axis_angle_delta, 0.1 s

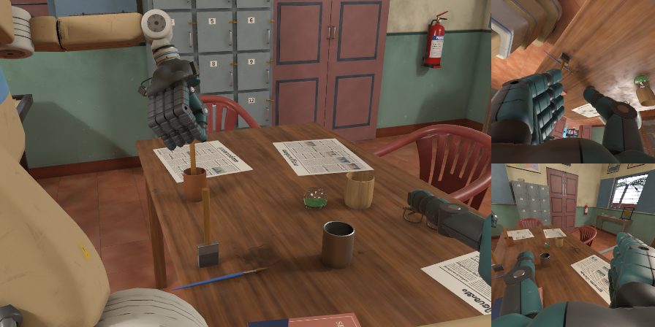R 690 -199 353, 52 85 -7, 85 -52 5, 156, tips 0 -96 181, 43 93 184, 14 93 184, -14 93 184, -43 93 184. L 426 434 292, 17 -43 -89, 74 65 -17, 40, tips 0 34 180, 43 -31 183, 14 -31 183, -14 -31 183, -43 -31 183. Camera 231 -554 601, 30 88 -36, 95 -32 -1

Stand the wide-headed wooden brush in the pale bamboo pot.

right position: 0.0 0.0 0.0; rotation: 0.70 -0.71 0.13 0.1
left position: -0.2 -3.3 -0.2; rotation: -0.22 -0.15 -0.96 9.4; thumb: 0.0 0.0 0.0; index: 0.0 0.0 0.0; middle: 0.0 0.0 0.0; ring: 0.0 0.0 0.0; little: 0.0 0.0 0.0
